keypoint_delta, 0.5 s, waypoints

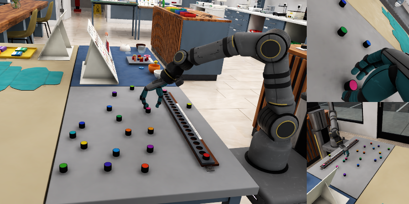R 26 437 986, 0 100 0, -100 0 6, 31, tips 13 18 104, 20 61 105, 5 61 105. Base. Camera 1280, 3 40 92, 100 -7 0

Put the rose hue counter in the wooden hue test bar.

R487513514505499499496499500t500500500i500500500m500500500 B500500500
